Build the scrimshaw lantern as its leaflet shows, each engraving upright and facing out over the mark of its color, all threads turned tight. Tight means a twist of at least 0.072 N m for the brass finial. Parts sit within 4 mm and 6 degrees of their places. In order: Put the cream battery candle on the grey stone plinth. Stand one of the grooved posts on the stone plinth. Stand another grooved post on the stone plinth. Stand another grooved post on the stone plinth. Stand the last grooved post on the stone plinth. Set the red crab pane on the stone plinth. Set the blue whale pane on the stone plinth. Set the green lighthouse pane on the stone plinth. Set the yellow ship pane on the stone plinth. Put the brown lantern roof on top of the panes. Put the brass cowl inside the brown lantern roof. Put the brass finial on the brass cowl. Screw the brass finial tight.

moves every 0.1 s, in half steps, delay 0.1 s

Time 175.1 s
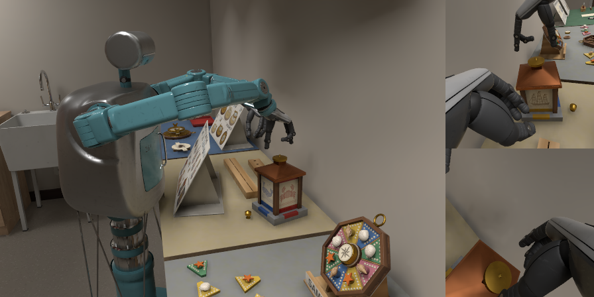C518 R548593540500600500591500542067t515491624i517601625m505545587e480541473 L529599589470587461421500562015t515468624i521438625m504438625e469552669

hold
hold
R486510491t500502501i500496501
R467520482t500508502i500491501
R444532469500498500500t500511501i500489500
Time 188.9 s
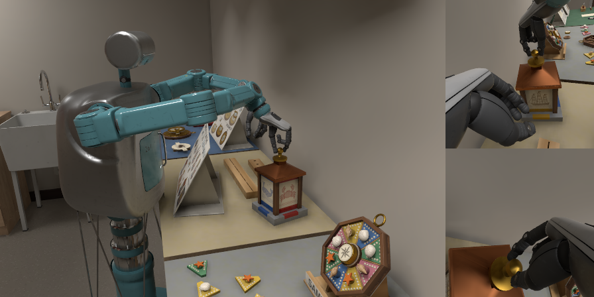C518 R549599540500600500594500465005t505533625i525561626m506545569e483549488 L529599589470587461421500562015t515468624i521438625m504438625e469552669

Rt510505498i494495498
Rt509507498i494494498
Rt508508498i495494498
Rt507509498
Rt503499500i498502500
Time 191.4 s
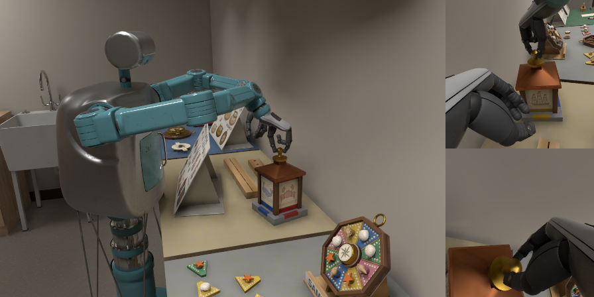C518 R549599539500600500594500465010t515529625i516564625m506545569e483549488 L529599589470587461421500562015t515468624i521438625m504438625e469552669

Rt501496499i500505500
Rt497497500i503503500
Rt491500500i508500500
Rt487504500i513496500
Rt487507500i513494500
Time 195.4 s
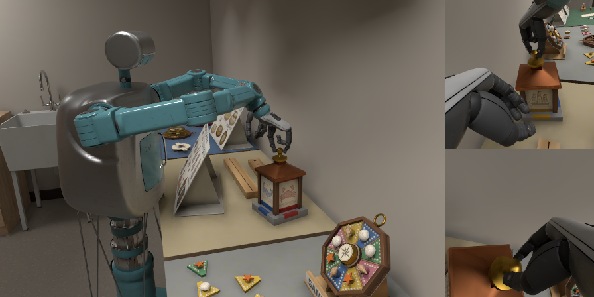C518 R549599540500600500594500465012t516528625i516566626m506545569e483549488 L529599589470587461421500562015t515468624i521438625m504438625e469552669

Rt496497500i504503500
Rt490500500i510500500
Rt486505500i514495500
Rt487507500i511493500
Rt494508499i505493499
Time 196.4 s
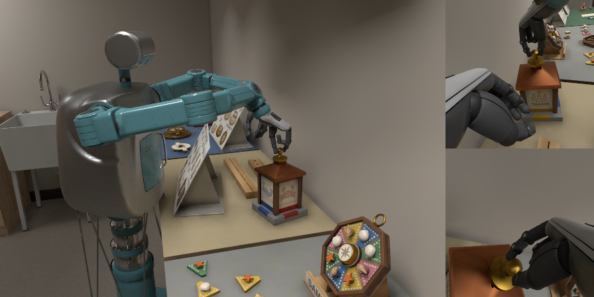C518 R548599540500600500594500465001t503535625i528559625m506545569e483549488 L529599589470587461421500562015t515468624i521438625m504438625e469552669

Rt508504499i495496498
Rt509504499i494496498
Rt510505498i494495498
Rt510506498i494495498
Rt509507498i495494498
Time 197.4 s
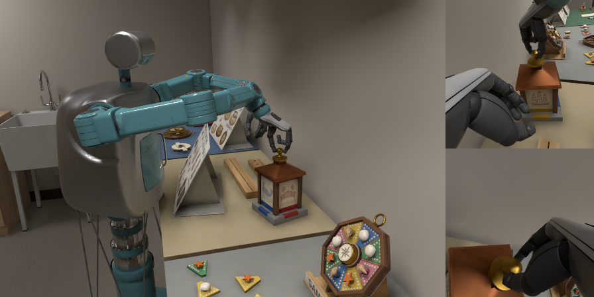C518 R549599540500600500594500465012t516528624i515566625m506545569e483549488 L529599589470587461421500562015t515468624i521438625m504438625e469552669

Rt492499500i507501500
Rt487503500i512497500
Rt486506500i513494500
Rt491507500i508493500
Rt499508499i501492499
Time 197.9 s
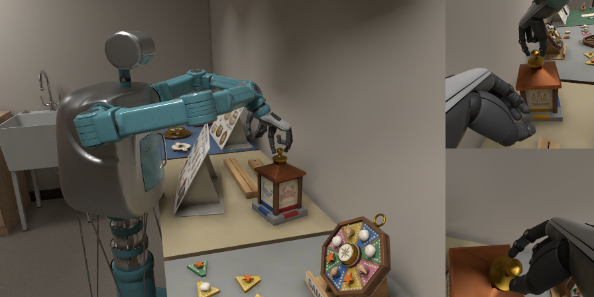C518 R549599540500600500594500465008t500530625i530563625m506545569e483549488 L529599589470587461421500562015t515468624i521438625m504438625e469552669

Rt505510499i496491499
Rt507509499i495491498
Rt507505500i496495499
Rt507504499
Rt508504499i496496498
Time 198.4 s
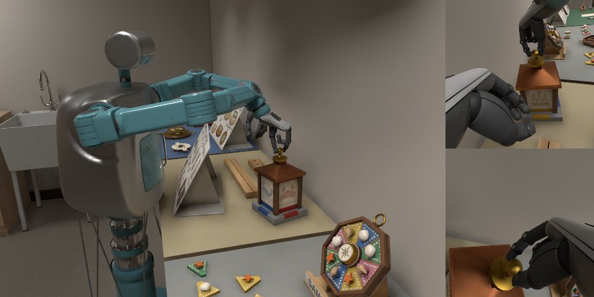C518 R548599540500600500594500465002t503535625i527559626m506545569e483549488 L529599589470587461421500562015t515468624i521438625m504438625e469552669

Rt509504499i495496498
Rt509505499i494496498
Rt510506498i494495498
Rt510507498i495494498
Rt509508498i496493498
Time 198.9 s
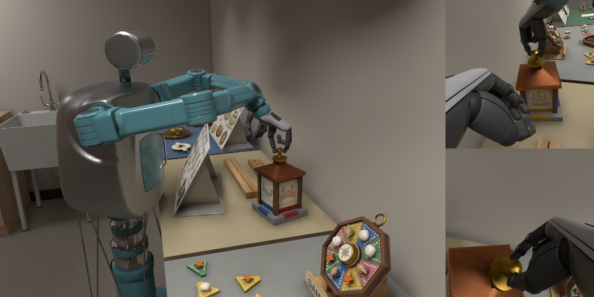C518 R549599540500600500594500465009t512530625i519563626m506545569e483549488 L529599589470587461421500562015t515468624i521438625m504438625e469552669

Ri497493498
Rt502499499i497502499
Rt501496499i498505499
Ri501505500
Rt495498500i505502500
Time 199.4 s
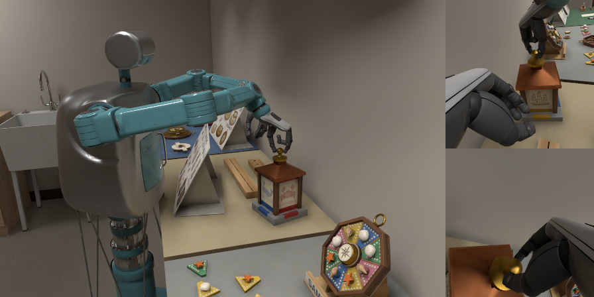C518 R549599540500600500594500465013t516527624i515567625m506545569e483549488 L529599589470587461421500562015t515468624i521438625m504438625e469552669

Rt489501500i511499500
Rt485505500i513495500
Rt489507500i511493500
Rt496508500i504493500
Rt503509500i498492499
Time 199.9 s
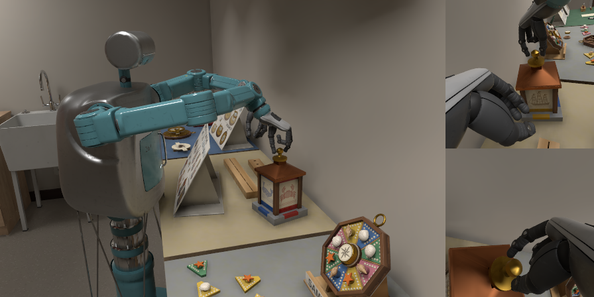C518 R549599540500600500594500465006t501532624i531562625m506545569e483549488 L529599589470587461421500562015t515468624i521438625m504438625e469552669

Rt507509499i495491498
Rt507506500
Rt507504500i496495499
Rt507504499i495496498
Rt508504499i495496498
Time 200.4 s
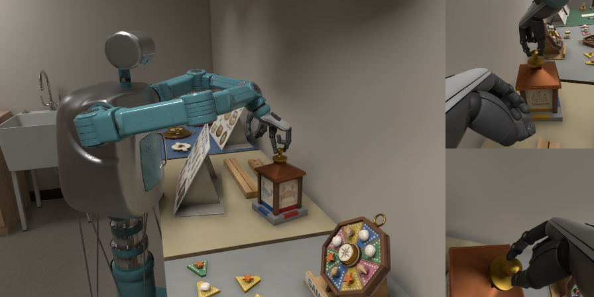C518 R548599540500600500594500465002t504535625i527559626m506545569e483549488 L529599589470587461421500562015t515468624i521438625m504438625e469552669

Rt509504498i494496498
Rt509505498i494495498
Rt510506498i494495498
Rt509508498i495494498
Rt508508498
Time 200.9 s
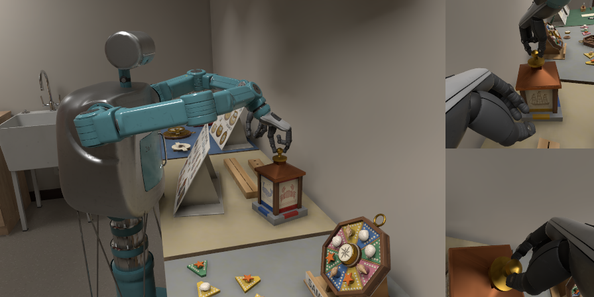C518 R549599540500600500594500465009t512530625i518563625m506545569e483549488 L529599589470587461421500562015t515468624i521438625m504438625e469552669

Rt503500500i497501500
Rt502497499i499504500
Rt500496499i499505500
Rt497497500i503503500
Rt491500500i509500500
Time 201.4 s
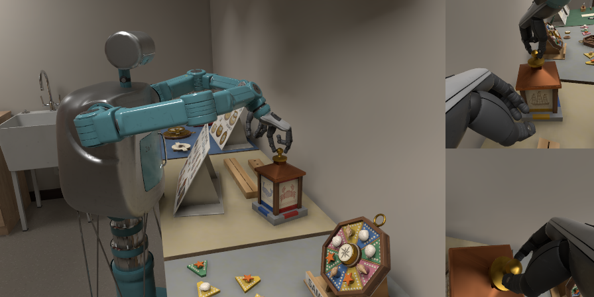C518 R549599540500600500594500465015t515526624i516568626m506545569e483549488 L529599589470587461421500562015t515468624i521438625m504438625e469552669

Rt486504500i513496500
Rt487507500i513494500
Rt493508500i507493500
Rt501508500i500492499
Rt506509499i495491498
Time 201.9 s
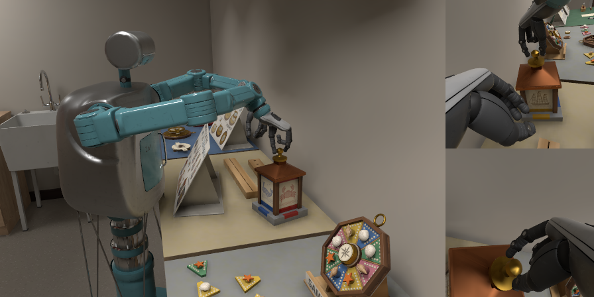C518 R549599540500600500594500465004t501534625i530560626m506545569e483549488 L529599589470587461421500562015t515468624i521438625m504438625e469552669

Rt507508499i495492498
Rt507505500i496495499
Ri496495498
Rt508504499i495496498
Rt509504499i495496498
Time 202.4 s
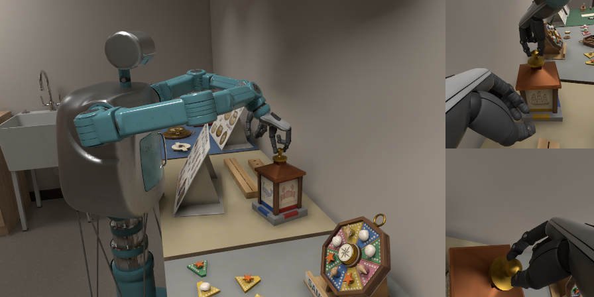C518 R548599540500600500594500465003t504534625i526560626m506545569e483549488 L529599589470587461421500562015t515468624i521438625m504438625e469552669

Rt510505498i494496498
Rt510506498i494495498
Rt509507498i494494498
Rt508508498i496493498
hold
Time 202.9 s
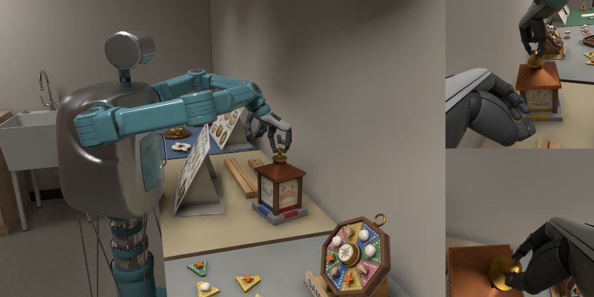C518 R549599540500600500594500465009t514530625i517564626m506545569e483549488 L529599589470587461421500562015t515468624i521438625m504438625e469552669

Rt502498499i498502499
Rt501496499i499505500
Rt499496499i501505500
R500500500t494498500i506502500
Rt488502500i512498500
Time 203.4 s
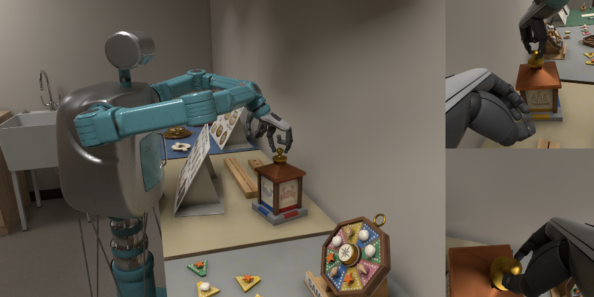C518 R549599540500600500594500465016t514526624i518569625m506545569e483549488 L529599589470587461421500562015t515468624i521438625m504438625e469552669

Rt485506500i513494500
Rt490507500i509493500
Rt497508500i502493499
Rt504509500i497492499
Rt507509499i495491498
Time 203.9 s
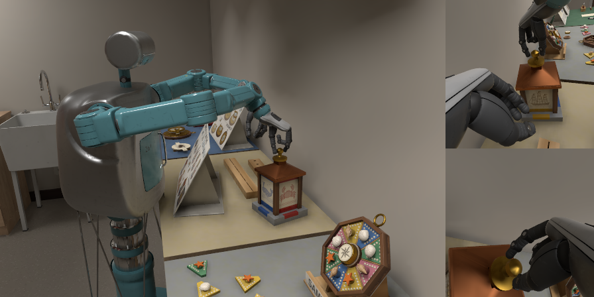C518 R549599540500600500594500465002t502535625i529559625m506545569e483549488 L529599589470587461421500562015t515468624i521438625m504438625e469552669

Rt507505500i496494499
Rt507504499
Rt508504499i496496498
Rt509504499i495496498
Rt509505499i494496498
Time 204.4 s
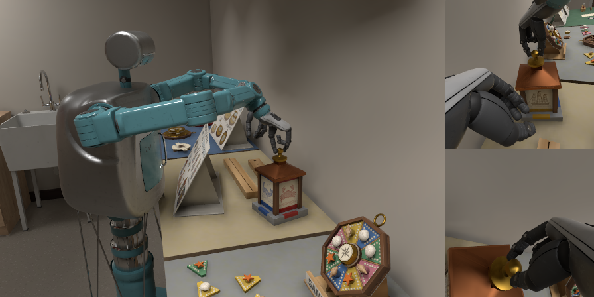C518 R549599539500600500594500465005t506533625i525561626m506545569e483549488 L529599589470587461421500562015t515468624i521438625m504438625e469552669

Rt510506498i494495498
Rt509507498i494495498
Rt509507498i495494498
hold
Rt503500500i497501500
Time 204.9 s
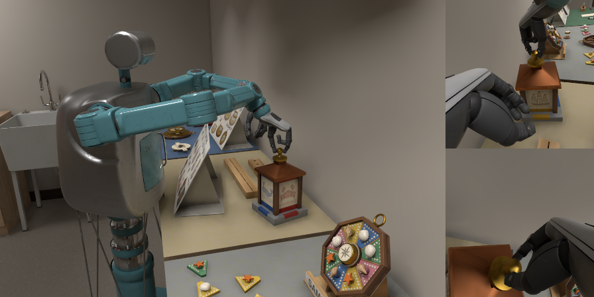C518 R549599539500600500594500465009t514530625i517564626m506545569e483549488 L529599589470587461421500562015t515468624i521438625m504438625e469552669

Rt501497499i498504500
Rt501496499i500505500
Rt496497499i504503499
Rt490500500i510500500
Rt485505500i513496500
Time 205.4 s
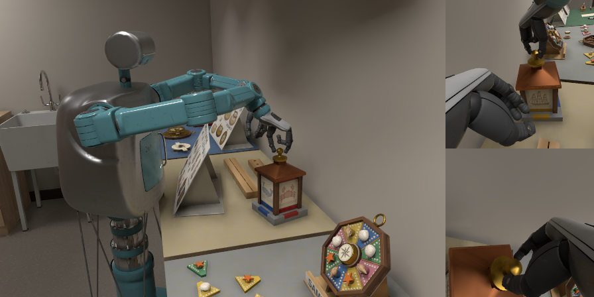C518 R549599540500600500594500465015t514526624i518568625m506545569e483549488 L529599589470587461421500562015t515468624i521438625m504438625e469552669

Rt487507500i512494500
Rt494508500i505493500
Rt502509500i499492499
Rt507509499i495491498
Rt508506500
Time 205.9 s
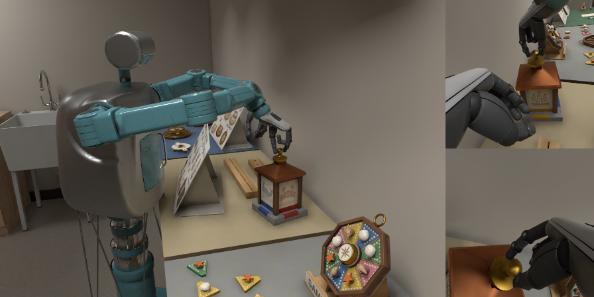C518 R549599540500600500594500465001t502536624i528559625m506545569e483549488 L529599589470587461421500562015t515468624i521438625m504438625e469552669

Ri496495499
Rt507504499
Rt508504499i495496498
Rt509504499i494496498
Rt510505498i494496497
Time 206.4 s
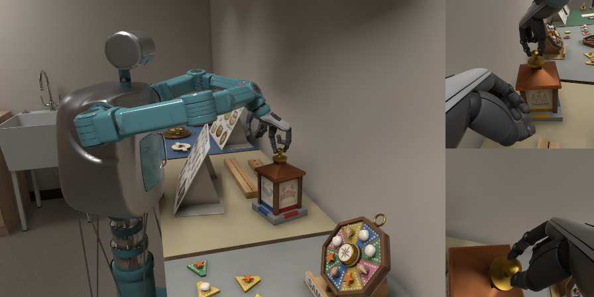C518 R549599540500600500594500465005t505533625i525561626m506545569e483549488 L529599589470587461421500562015t515468624i521438625m504438625e469552669

Rt510506498i494495498
Rt509507498i495494498
Rt508508498i496493498
Rt504500500i497500500
Rt502497499i499503500
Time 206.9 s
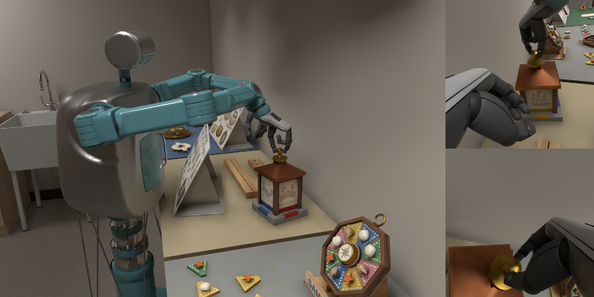C518 R549599539500600500594500465010t516530625i515564625m506545569e483549488 L529599589470587461421500562015t515468624i521438625m504438625e469552669

Rt501496499i500504500
Rt498497500i502503500
Rt492499500i507501500
Rt487503500i512497500
Rt486506500i513494500
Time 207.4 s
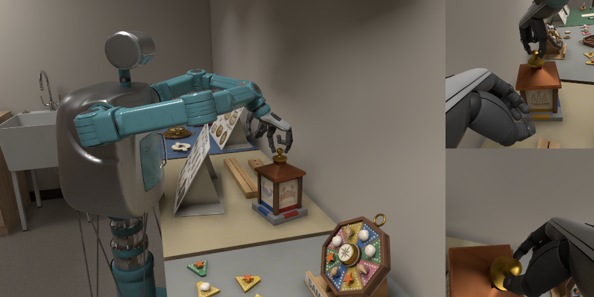C518 R549599540500600500594500465015t511526625i520568626m506545569e483549488 L529599589470587461421500562015t515468624i521438625m504438625e469552669

Rt491507500i508493500
Rt499508500i501493499
Rt505509499i496491498
Rt507509499i495491498
Rt507505500i496495499
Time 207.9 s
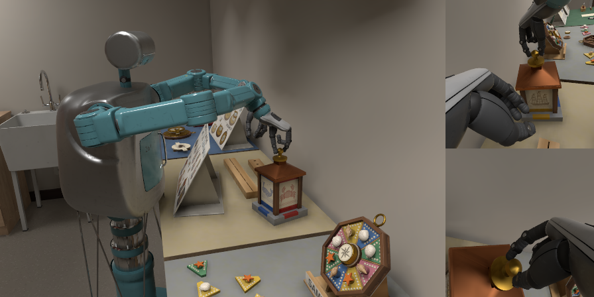C518 R549599540500600500594500465001t502536624i528558625m506545569e483549488 L529599589470587461421500562015t515468624i521438625m504438625e469552669

Rt507504500
Rt508504499i496496498
Rt508504499i495496498
Rt509504498i494496498
Rt510505498i494495498
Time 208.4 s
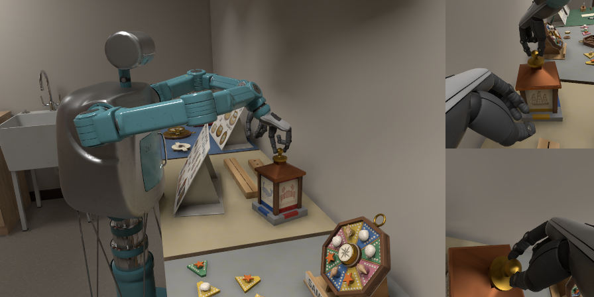C518 R549599539500600500594500465006t507532625i523562626m506545569e483549488 L529599589470587461421500562015t515468624i521438625m504438625e469552669

Rt510507498i495494498
Rt508508498i495494498
Rt507509498
Rt503499500i498502500
Rt501496499i499505500
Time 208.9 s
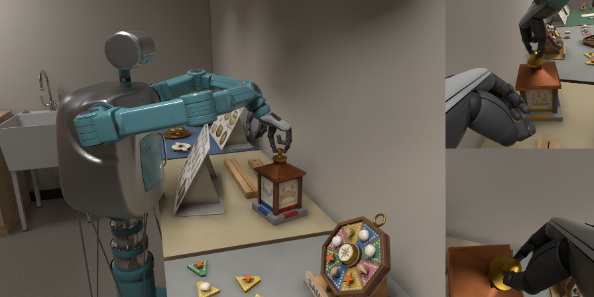C518 R549599539500600500594500465010t516529625i515564626m506545569e483549488 L529599589470587461421500562015t515468624i521438625m504438625e469552669

Ri500505500
Rt495498500i505502500
Rt489501500i511499500
Rt485505500i513495500
Rt489507500i510493500
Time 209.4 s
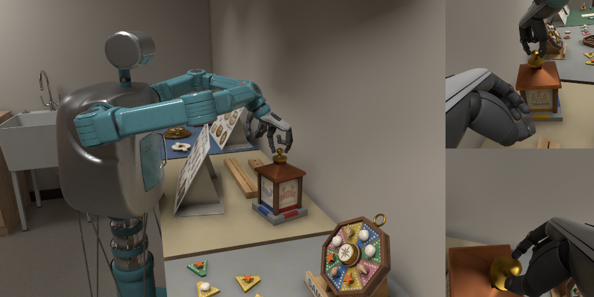C518 R549599540500600500594500465013t506528625i526567626m506545569e483549488 L529599589470587461421500562015t515468624i521438625m504438625e469552669

Rt496508500i504493499
Rt503509499i498492498
Rt506509499i495491498
Rt507506500i496494499
Rt507504500
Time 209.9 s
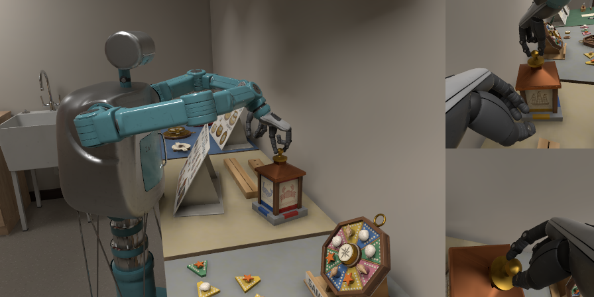C518 R548599540500600500594500465001t503535625i528559625m506545569e483549488 L529599589470587461421500562015t515468624i521438625m504438625e469552669

Rt507504499i496496498
R500502500t508504499i495496498
Rt509504498i494496498
Rt510505498i494496498
Rt510506498i494495498
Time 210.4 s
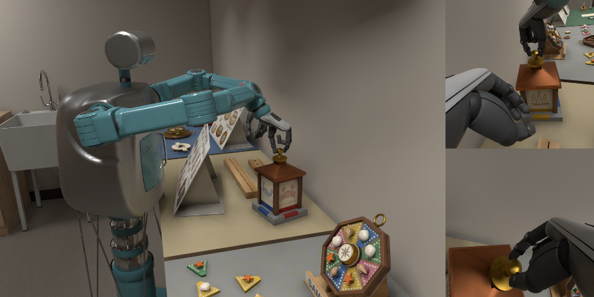C518 R549599540500600500594500465007t507532625i523562625m506545569e483549488 L529599589470587461421500562015t515468624i521438625m504438625e469552669

Rt509507498i495494498
Rt508508498
Rt503500500i497501500
Rt501497500i498504500
Rt500496500i499505500
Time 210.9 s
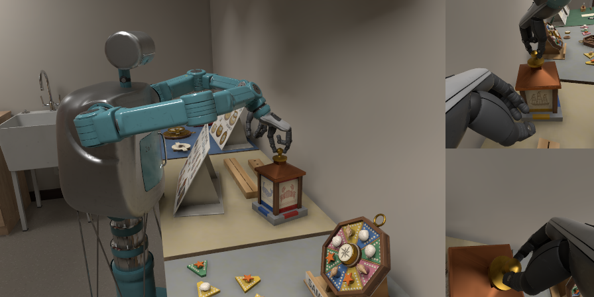C518 R548599539500600500594500465011t516529625i515565625m506545569e483549488 L529599589470587461421500562015t515468624i521438625m504438625e469552669

Rt497497500i503503500
Rt492500500i509500500
Rt487504500i513496500
Rt487507500i513494500
Rt493507499i507493499
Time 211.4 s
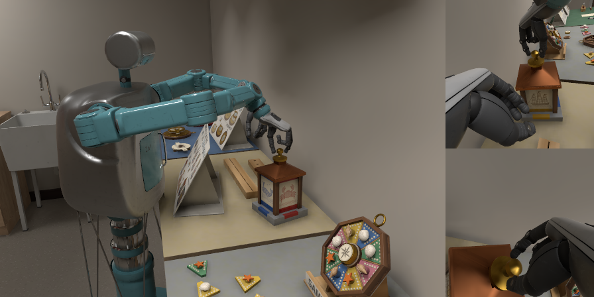C518 R548599540500600500594500465011t503529625i528565626m506545569e483549488 L529599589470587461421500562015t515468624i521438625m504438625e469552669

Rt500508499i500492499
Rt505509499i495491498
Rt507508499i495492498
Rt507505500i496495499
Ri496496499
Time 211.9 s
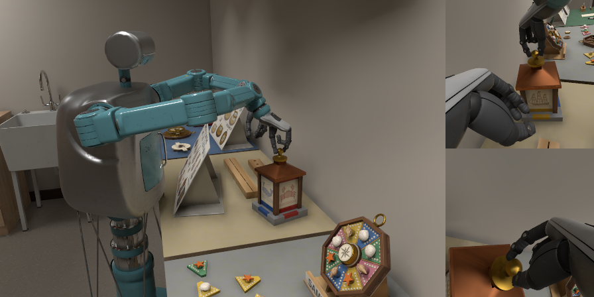C518 R548599540500600500594500465001t503535624i528559625m506545569e483549488 L529599589470587461421500562015t515468624i521438625m504438625e469552669

Rt508504499i495496498
Rt509504499i495496498
Rt509504498i494496498
Rt510506498i494495498
Rt509507498i494494498
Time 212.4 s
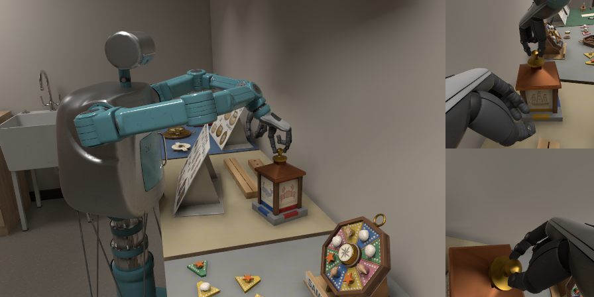C518 R549599539500600500594500465007t509531625i522563626m506545569e483549488 L529599589470587461421500562015t515468624i521438625m504438625e469552669

Rt508508498i496493498
hold
Rt502498499i498502500
Rt501496499i499505500
Rt499496500i501505500
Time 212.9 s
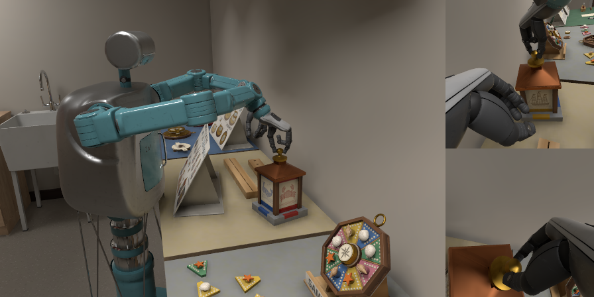C518 R549599539500600500594500465012t516528624i515566626m506545569e483549488 L529599589470587461421500562015t515468624i521438625m504438625e469552669

Rt493498500i506502500
Rt488502500i512498500
Rt486506500i514494500
Rt490507500i509493500
Rt497508500i502493499
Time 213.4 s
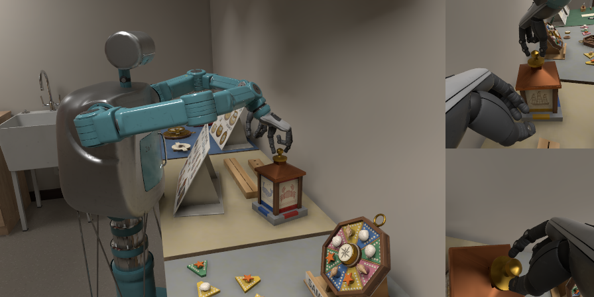C518 R548599540500600500594500465009t501530625i530564626m506545569e483549488 L529599589470587461421500562015t515468624i521438625m504438625e469552669

Rt504509499i497492498
Rt507509499i495491498
Rt507505500i496494499
Rt507504500i496495499
Rt508504499i496496498
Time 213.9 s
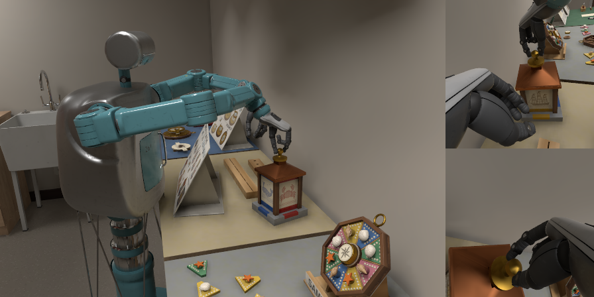C518 R548599540500600500594500465002t503535625i528559625m506545569e483549488 L529599589470587461421500562015t515468624i521438625m504438625e469552669

Rt508504499i495496498
Rt509505498i494496498
Rt510505498i494495498
Rt510506498i494494498
Rt509507498i495494498
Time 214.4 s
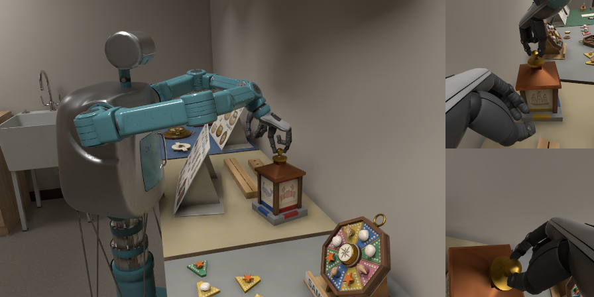C518 R549599540500600500594500465009t511530625i519563626m506545569e483549488 L529599589470587461421500562015t515468624i521438625m504438625e469552669

hold
Rt503500500i498501500
Rt501497500i499504500
Rt500496500i500505500
Rt496497500i504503500
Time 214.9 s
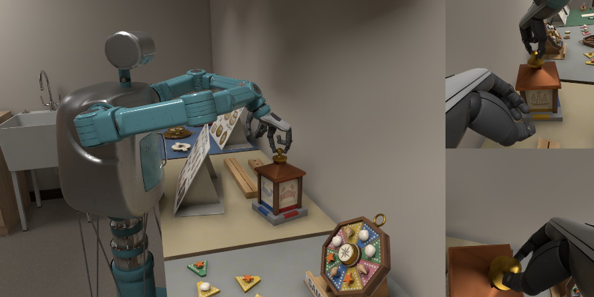C518 R548599540500600500594500465014t516527625i515567626m506545569e483549488 L529599589470587461421500562015t515468624i521438625m504438625e469552669

Rt490501500i509500500
Rt486505500i513495500
Rt488507500i512494500
Rt495508499i506493499
Rt502509499i499492499
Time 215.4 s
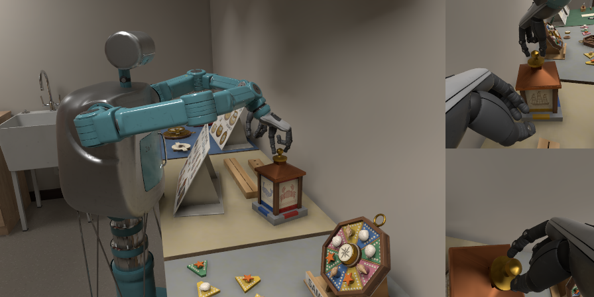C518 R548599540500600500594500465006t501532625i531562626m506545569e483549488 L529599589470587461421500562015t515468624i521438625m504438625e469552669

Rt506509499i495491498
Rt507506500i495493499
Ri496495499
Rt507504499i496496498
Rt508504499i495496498
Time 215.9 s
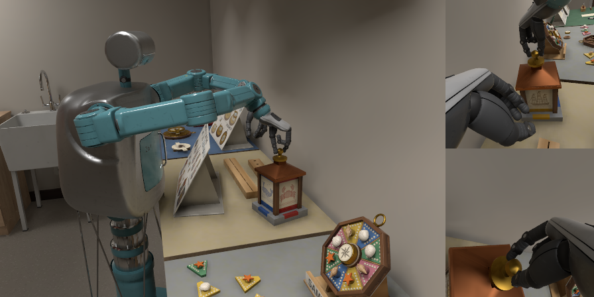C518 R548599540500600500594500465002t504534625i527560626m506545569e483549488 L529599589470587461421500562015t515468624i521438625m504438625e469552669

Rt509504499i494496498
Rt510505498i494495498
Rt510506498i494495498
Rt509507498i495494498
Rt507508498i496493498
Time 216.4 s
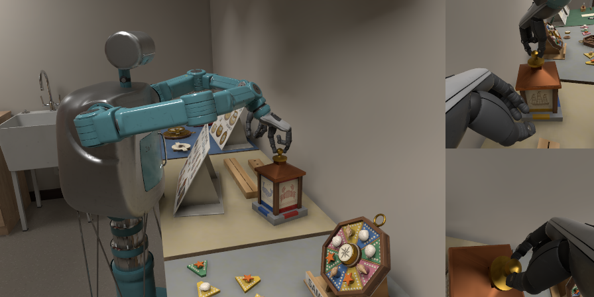C518 R549599539500600500594500465009t512530625i519563626m506545569e483549488 L529599589470587461421500562015t515468624i521438625m504438625e469552669

Rt503500500i497500500
Rt502498499i499503500
Rt501496499i500505499
Rt498497499i502504499
Rt492499500i507501500
